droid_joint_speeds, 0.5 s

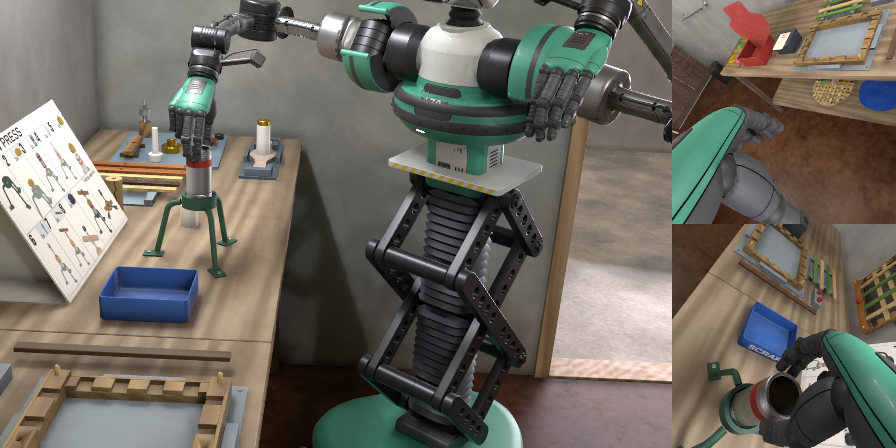R joints 126 78 -119 114 92 -51 5, 492 -280 1023, 1 -1 -100, 87 50 0, 52, tips 15 13 125, 23 81 126, 6 80 125, -10 40 66, -21 40 59. L joints 41 80 6 113 83 -98 22, 417 397 1198, 0 0 -100, -100 0 0, 96, tips 15 12 123, 21 -106 124, 4 -106 125, -13 -107 122, -28 -104 102. Torso joints 272. Base. Camera 1531 911 1472, -73 -59 -35, -65 76 5

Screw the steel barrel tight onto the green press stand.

[-0.45, -0.46, 0.39, -0.88, 1.26, -0.83, -2.51, 0.46, 0.000, 0.000, 0.000, 0.000, 0.000, 0.000, 0.000, 0.000, 0.000, 0.000, 0.000, 0.000, 0.000, 0.000, 0.000, 0.06, 0.02, -0.04, -0.01, 0.02, 0.00, 0.00, 0.00, 0.000, 0.000, 0.000, 0.000, 0.000, 0.000, 0.000, 0.000, 0.000, 0.000, 0.000, 0.000, 0.000, 0.000, 0.000, -0.006, 0.000, 0.000, 0.000]
